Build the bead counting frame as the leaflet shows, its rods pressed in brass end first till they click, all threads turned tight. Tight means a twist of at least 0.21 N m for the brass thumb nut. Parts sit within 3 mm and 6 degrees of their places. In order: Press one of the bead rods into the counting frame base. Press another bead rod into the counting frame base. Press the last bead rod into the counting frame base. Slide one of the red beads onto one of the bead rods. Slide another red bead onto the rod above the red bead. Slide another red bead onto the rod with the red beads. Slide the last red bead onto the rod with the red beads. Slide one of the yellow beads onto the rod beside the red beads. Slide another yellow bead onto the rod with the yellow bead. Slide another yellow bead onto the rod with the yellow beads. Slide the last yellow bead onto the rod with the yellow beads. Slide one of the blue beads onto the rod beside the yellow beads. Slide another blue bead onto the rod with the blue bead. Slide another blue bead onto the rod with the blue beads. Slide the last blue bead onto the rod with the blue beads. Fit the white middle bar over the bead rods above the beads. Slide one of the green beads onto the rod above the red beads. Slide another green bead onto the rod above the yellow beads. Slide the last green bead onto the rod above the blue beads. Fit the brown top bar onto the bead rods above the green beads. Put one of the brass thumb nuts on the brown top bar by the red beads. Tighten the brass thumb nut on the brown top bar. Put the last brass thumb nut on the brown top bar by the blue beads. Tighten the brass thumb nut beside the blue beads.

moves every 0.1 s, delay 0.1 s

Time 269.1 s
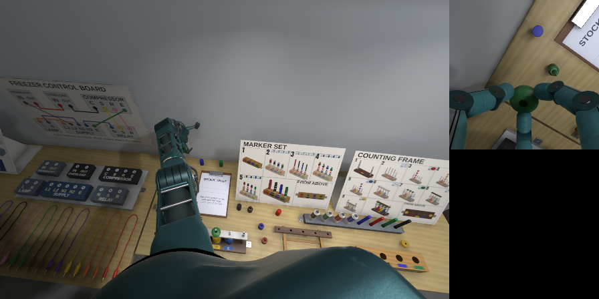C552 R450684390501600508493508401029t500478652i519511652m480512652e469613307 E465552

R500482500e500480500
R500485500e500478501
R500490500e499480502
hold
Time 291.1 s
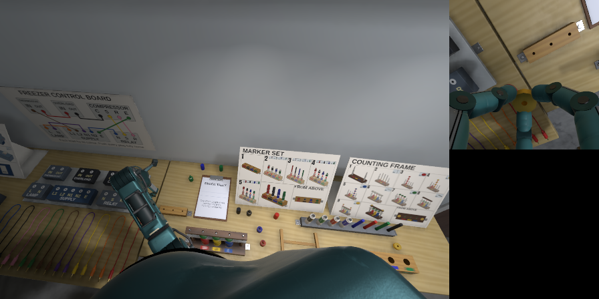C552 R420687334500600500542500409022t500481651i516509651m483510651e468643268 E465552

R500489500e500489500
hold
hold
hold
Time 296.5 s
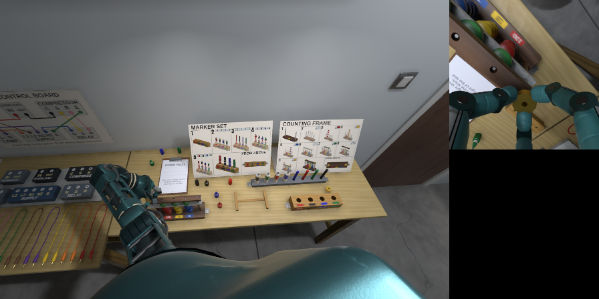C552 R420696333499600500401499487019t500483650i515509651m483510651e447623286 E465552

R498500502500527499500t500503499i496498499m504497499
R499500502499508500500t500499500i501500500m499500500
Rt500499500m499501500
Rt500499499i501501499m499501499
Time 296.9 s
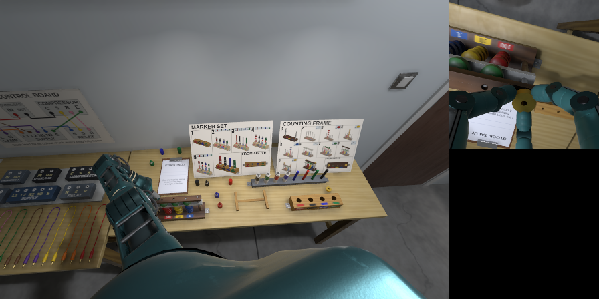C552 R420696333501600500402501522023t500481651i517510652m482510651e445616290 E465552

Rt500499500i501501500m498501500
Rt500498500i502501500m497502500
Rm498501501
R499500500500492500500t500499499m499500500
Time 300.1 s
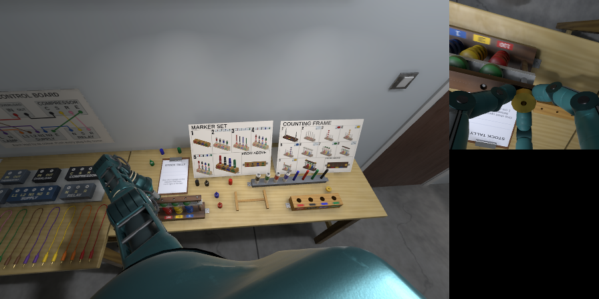C552 R420696333501600500402501522024t500479652i518510652m483510652e444616291 E465552

Rt500499500i501501500m498501500
Rt500497500i503502500m497502500
Rt500497499
R500500500500495500500t500497500m497502500
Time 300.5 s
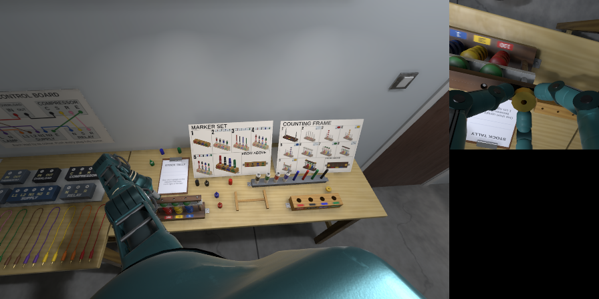C552 R420696333500600500402500522029t500477652i520512652m481511652e444616291 E465552

R499500500500474501500t500498500i502501500
R500501499500454501500t500498501m498501501
R501501498500444500500m498501501
R501500499501441499500i501501500
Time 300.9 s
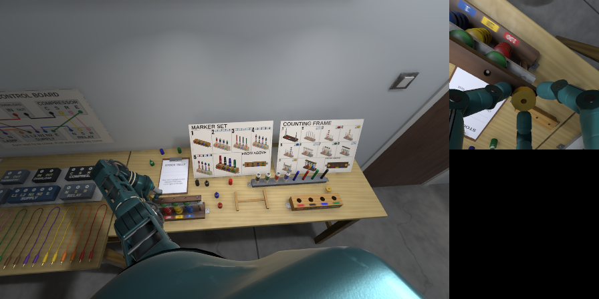C552 R420696333499600499403499476035t500474652i522513652m478513652e448624284 E465552

R501500500501440500500
R501500499500440500500
R501500499500441500500
R500500500501441500500
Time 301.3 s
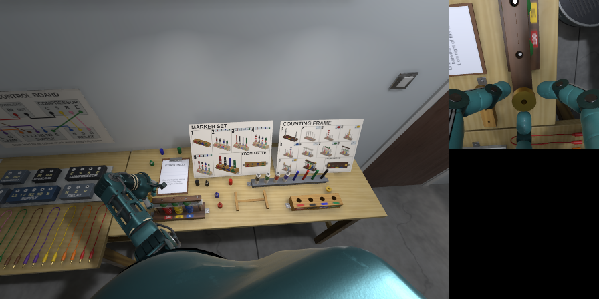C552 R420696332500600499469499405036t500474653i523513652m477513653e461640270 E465552

R500501500501442500500
R501501500500446501500t500502500i499499501m502499500
R501500501500465501500t500505500i497498501m505497500
R500500501500486501500t500505500i496498500
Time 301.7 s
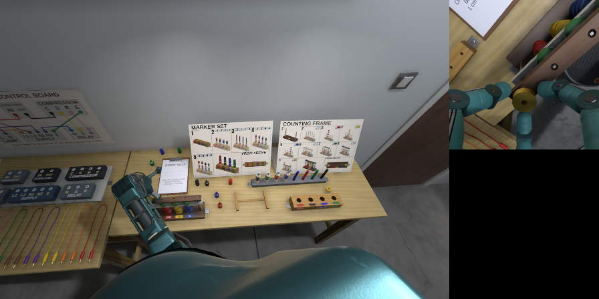C552 R420696333500600500537500407035t500475653i523513653m478513653e468644266 E465552

Rt500505500i495497500m505497500
R500501499500503500500t500503499i495497498m504498498
R500500499500521500500t500508496i488493494m512493494
R500500499500541500500t500510495i486492492m514492492
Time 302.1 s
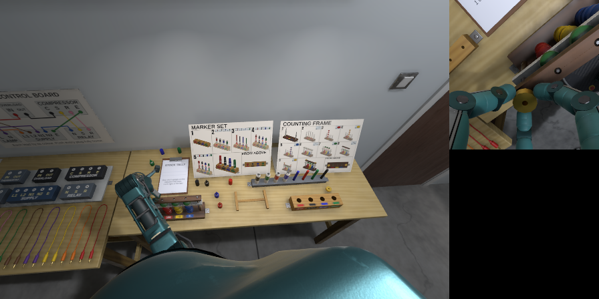C552 R420696333500600500537500407024t500480652i518510652m482510652e469645266 E465552

R500500500500553500500t500507497i492495496m509495496
R500499501500558500500t500511495i487493493m513492493
R500499500500559500500t500514493i483490490m518489489
R500499500500560500500t500515492i482489489m519489488
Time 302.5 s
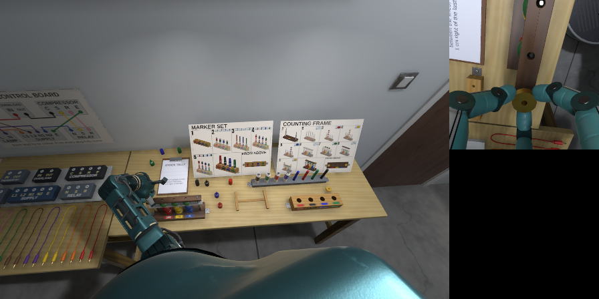C552 R420696333499600500450499413021t500481651i517510651m484509651e459639271 E465552

R499499500500560499500
R499499500500559499500t500515492i481488488m520488488
R500499500500558500500t500517491i479487487m521488487
R499499500500557500500t500516492i480488488m520488488
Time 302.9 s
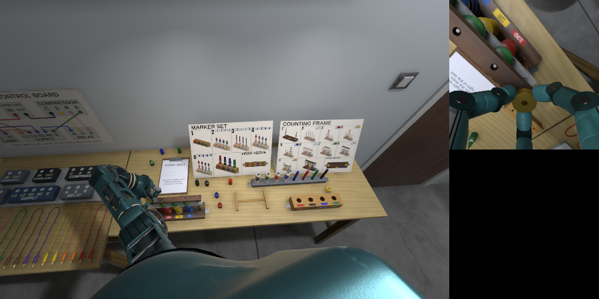C552 R420697333500600500404500473021t500481651i517510651m484509651e450629280 E465552

R500498500499542500500t500508497i490494495m510494495
R500498500499519500500t500499500i500500501m500500501
R500498500500505500500i501500500m499500500
Rt500499500i501501500m499501500
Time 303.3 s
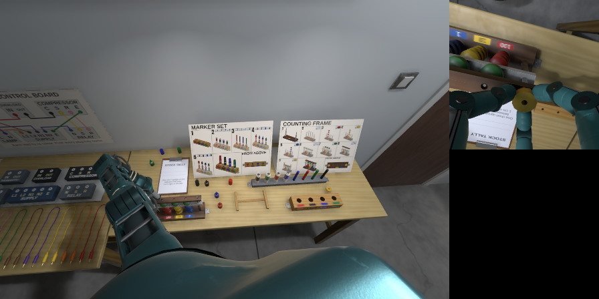C552 R420696333501600500402501522024t500479652i518510652m483510652e445616290 E465552

R500500499500486501500t500499499i501501499m498501499
R499500500500464501500t500497499i502501499m498501499
R499501500500449500500
R500500499500443500500
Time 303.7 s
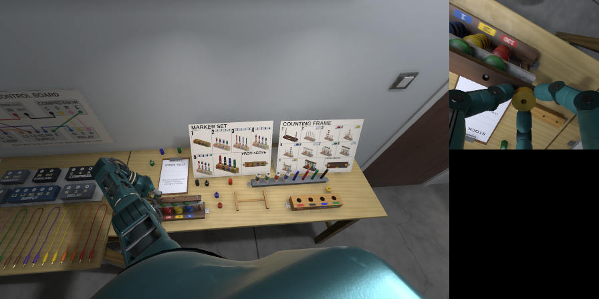C552 R420696333499600500401499487028t500477651i520511651m481511651e447622286 E465552

R501500499500441500500
R501501499501441500500t500500501i501501501m498501501
R501501499501441500500t500498501i502501501m498501501
R501500499500440500500t500498501i502501501m497502501
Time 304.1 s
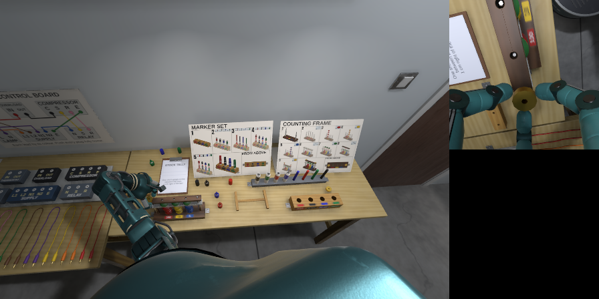C552 R420696333500600499456499410032t500476651i521512652m479512652e459639271 E465552

R501500500500441500500t500498501i502501501
R500501500501442500500
R500501501501452501500t500503501i497498501m503498501
R500500501500474501500t500504500i496498500
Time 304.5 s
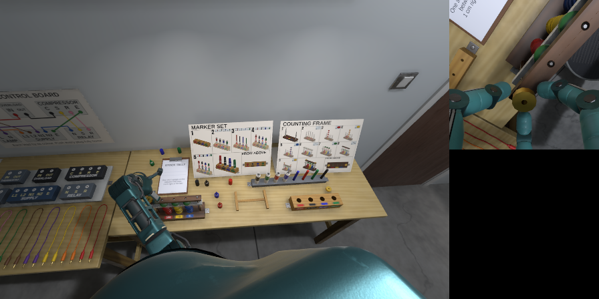C552 R420696333501600500529500404035t500474652i523513652m477513652e467644266 E465552

Rt500505500i495497500m504498500
Rt500502499i497498499m503498499
R500500499500509501500t500510496i488493494m513493494
R500500499500529500500t500517492i479488488m521488488
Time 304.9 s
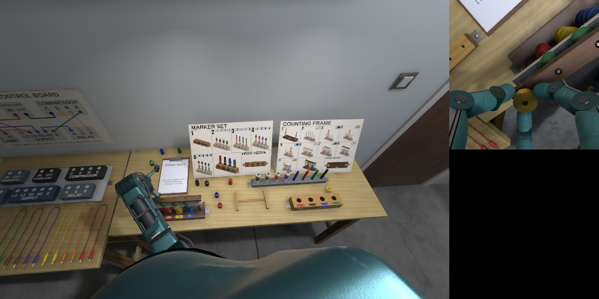C552 R420696333500600500541500409025t500479652i518510652m482511652e469645266 E465552

R500500499500547500500
R500500500500556500500t500513494i483490491m516491491
R499500500500559500500t500513494i482490490m517490490
R499499499500560499500t500514493i481489489m519489489
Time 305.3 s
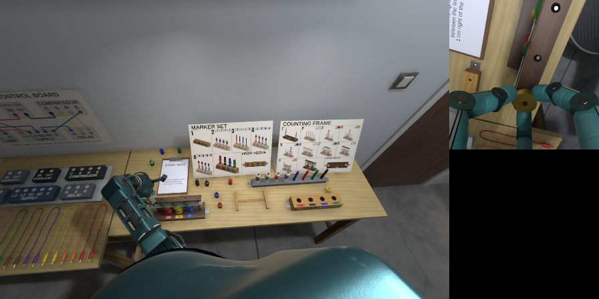C552 R420696333499600500473500404021t500481651i516509651m484509651e464642268 E465552

R499499500500560499500
R498500500500560499500
R498499500500560500500t500514494i482489490m518490490
R499499500499559500500
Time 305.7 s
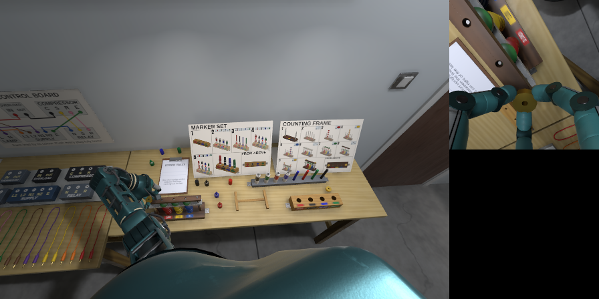C552 R420696333500600500408500460021t500481651i516509651m484509651e452632278 E465552

R499499500499554500500t500510495i486492493m513492493
R499499500499534499500t500504498i495497498m505497498
R499499501499513499500t500499500i501500500m499500500
Rt500499500
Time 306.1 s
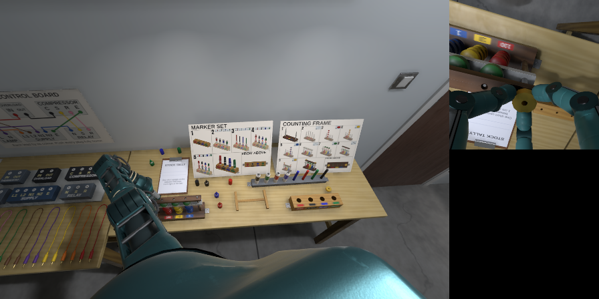C552 R420696333501600500402501521023t500480652i517510652m483510652e444616291 E465552

R499499500t500499500i501501500m499501500
Rt500498500i501501500m498501500
Rt500497499i503502499m497502499
Rt500497499
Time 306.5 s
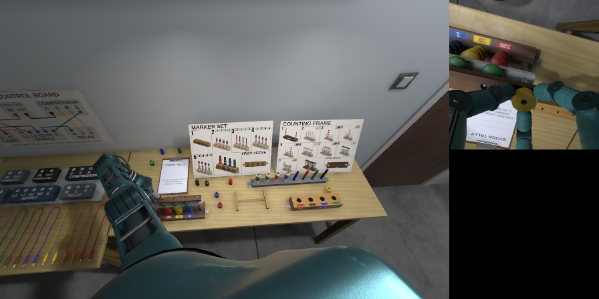C552 R420696333500600500402500522027t500477652i519511652m482511652e444615291 E465552

R500500500500491500500i502501500m498501500
R500500500500470501500t500499501i502501501m498501501
R500501499500451501500t500499501i502501501m498501501
R501500498501443500500t500499501m498501501
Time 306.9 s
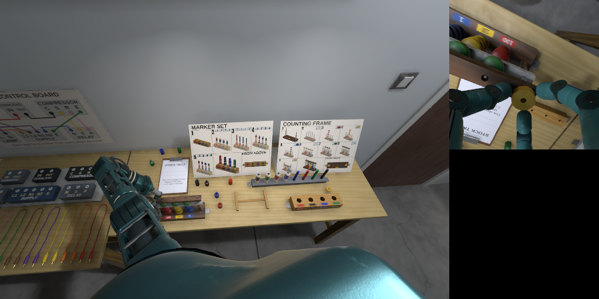C552 R420696333499600499400499492033t500475652i522512652m479512652e446621287 E465552

R501500499501441499500
R501500499501441499500
R501500500500441500500t500499500
R501501500500441500500
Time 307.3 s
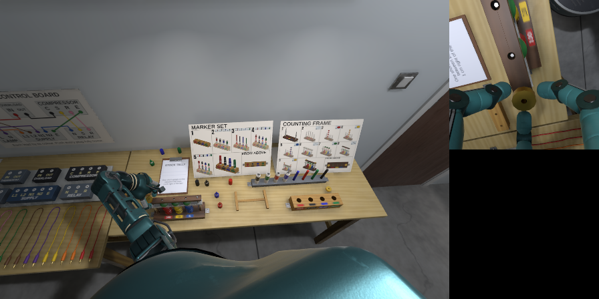C552 R420696333500600500443500418035t500474652i522513652m478513652e456636274 E465552

R501501500500441500500
R500501500500442501500
R500500500500448501500t500503500i498499500m503498500
R500500501501469501500t500504500i496498500m504498500
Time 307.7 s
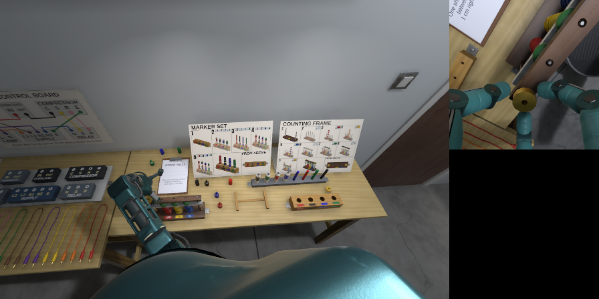C552 R420696333501600499525499403036t500473652i522513652m478513652e466643267 E465552

Rt500504500m504498500
R500500500t500504500i496498500m504498500
R500500499499505500500t500501500i499499500m502499500
R500500499499524500500t500508497i489494495m511494495
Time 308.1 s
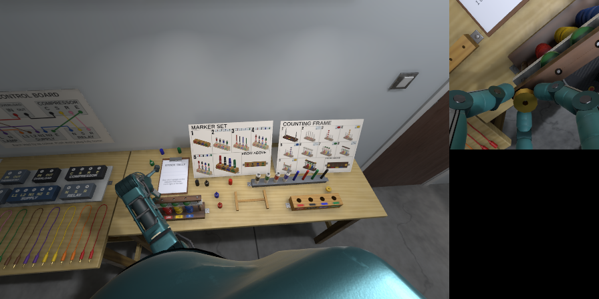C552 R420696333500600500541500409026t500479652i519511652m482511653e469645266 E465552

R500500499500544500500t500515493i480488488m521488488
R499500500500555500500t500517491i477487486m523487485
R499500501500559500500t500515492i480489488m520488487
R499499501501560499500
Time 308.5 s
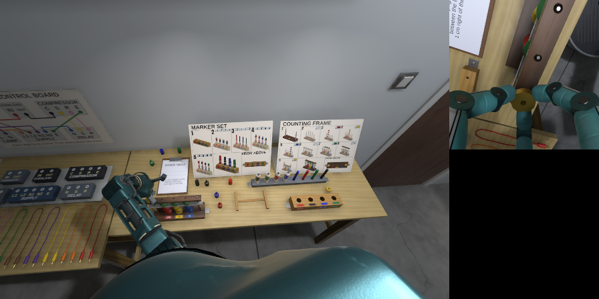C552 R420696332499600499477499403021t500481651i516509651m484509651e464642268 E465552

R499499501501560499500t500515492m520488487
R499499501500560500500t500517492i479488487m521488487
R500499501499559500500t500517491i478487486m522487486
R500499501499559500500t500518491
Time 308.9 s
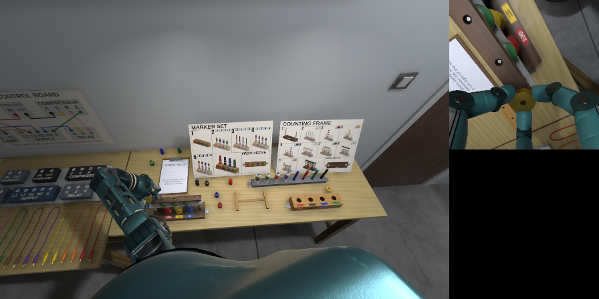C552 R420696333499600500406499466020t500481651i516509651m485509651e450629280 E465552

R500499501499556499500t500515492i481489488m519489488
R501498501499538499500t500507497i492495496m508495496
R501498500499516500500t500499500i501500500m499500500
Rt500499500
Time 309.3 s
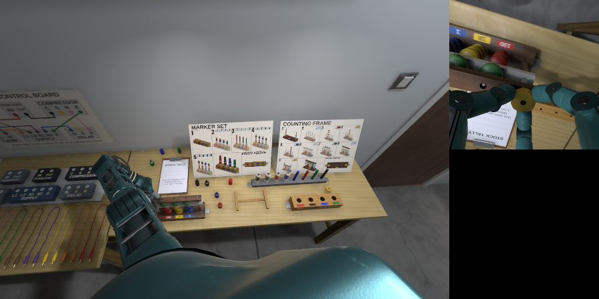C552 R420696333500600500402500521022t500480651i517510651m484509651e445617290 E465552

R501499500499499500500t500499500i501501500m499501500
R500500500500482500500t500498500i501501500m499501500
R499500500500460500500t500497500i502501500m498501500
R500500499500447500500
